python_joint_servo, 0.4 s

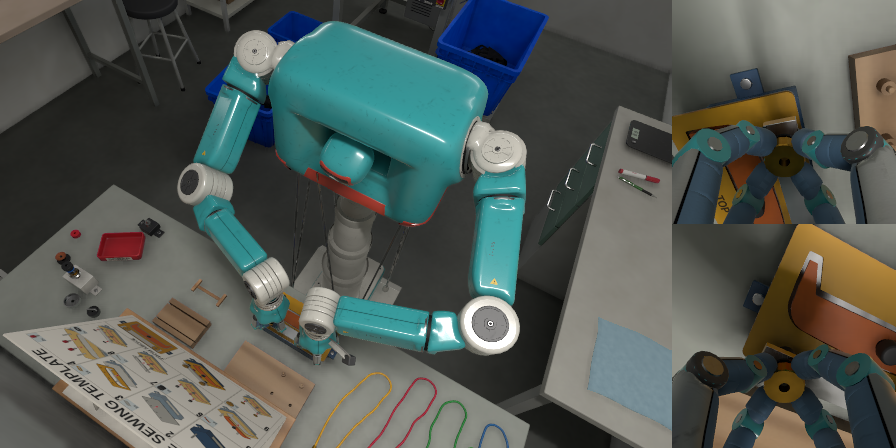R joints 55 9 -55 80 50 -100 -2, 426 -7 921, 0 -1 -100, 34 94 -1, 17, tips 0 -15 122, 16 0 122, 0 16 122, -15 0 122. L joints 67 36 -78 97 73 -79 -73, 426 115 922, 1 0 -100, 85 53 0, 17, tips 0 16 122, 15 0 122, 0 -15 122, -15 0 122. Torso joints 554. Base. Camera 680 231 1855, -51 -22 -83, -49 87 8
right.servo_j([0.957, 0.156, -0.957, 1.401, 0.873, -1.747, -0.041])
right.gripper.move(0.017)
right.move_thumb(0.000, -0.015, 0.122)
right.move_index(0.016, 0.000, 0.122)
right.move_middle(0.000, 0.016, 0.122)
right.move_ring(-0.015, 0.000, 0.122)
left.servo_j([1.175, 0.621, -1.370, 1.687, 1.273, -1.382, -1.280])
left.gripper.move(0.017)
left.move_thumb(0.000, 0.016, 0.122)
left.move_index(0.015, 0.000, 0.122)
left.move_middle(0.000, -0.015, 0.122)
left.move_ring(-0.015, 0.000, 0.122)
torso.move(0.554)
base.move(0.000, 0.000, 0.000)

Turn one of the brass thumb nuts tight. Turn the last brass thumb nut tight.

right.servo_j([0.859, 0.076, -0.806, 1.399, 0.702, -1.847, 0.716])
right.gripper.move(0.003)
right.move_thumb(0.000, 0.006, 0.109)
right.move_index(-0.014, 0.000, 0.102)
right.move_middle(0.000, -0.012, 0.103)
right.move_ring(0.014, 0.000, 0.102)
left.servo_j([1.241, 0.635, -1.454, 1.693, 1.316, -1.312, -2.112])
left.gripper.move(0.003)
left.move_thumb(0.000, -0.006, 0.108)
left.move_index(-0.015, 0.000, 0.100)
left.move_middle(0.000, 0.017, 0.098)
left.move_ring(0.015, 0.000, 0.100)
